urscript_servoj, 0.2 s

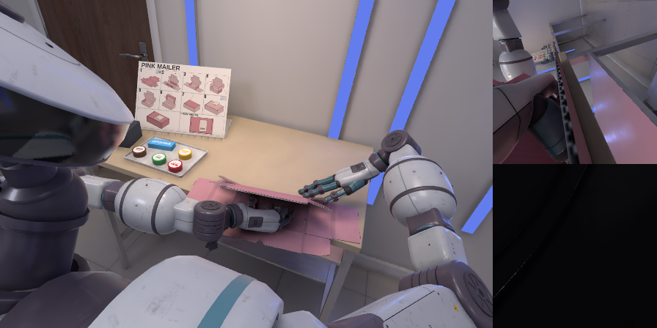R joints 91 38 -46 65 99 -100 -87, 802 -287 810, -3 5 -100, -33 94 6, 37, tips 73 128 91, 36 181 115, 6 189 126. L joints 86 35 -85 122 -14 -50 -2, 691 -91 812, 95 2 -32, -3 100 -2, 77, tips 19 10 152, 22 -121 155, 8 -55 93. Torso joints 353. Base. Camera 43 -249 1445, 76 30 -58, 39 -92 4
servoj([1.5967, 0.6576, -0.8035, 1.1259, 1.7263, -1.7520, -1.5194]) # right
rq_move(176) # right
set_thumb([0.073, 0.128, 0.091]) # right
set_index([0.036, 0.181, 0.115]) # right
set_middle([0.006, 0.189, 0.126]) # right
servoj([1.4981, 0.6125, -1.4887, 2.1238, -0.2523, -0.8714, -0.0298]) # left
rq_move(90) # left
set_thumb([0.019, 0.010, 0.152]) # left
set_index([0.022, -0.121, 0.155]) # left
set_middle([0.008, -0.055, 0.093]) # left
set_torso([0.353])
set_base([0.000, 0.000, 0.0000])

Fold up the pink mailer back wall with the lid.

servoj([1.5982, 0.6604, -0.8263, 1.1500, 1.6824, -1.7405, -1.5300]) # right
rq_move(208) # right
set_index([0.044, 0.166, 0.130]) # right
servoj([1.5042, 0.6135, -1.5002, 2.1129, -0.2341, -0.8672, -0.0399]) # left
rq_move(121) # left
set_thumb([0.026, 0.007, 0.153]) # left
set_index([0.029, -0.113, 0.157]) # left
set_middle([0.008, -0.054, 0.092]) # left
set_base([0.000, 0.000, -0.0003])
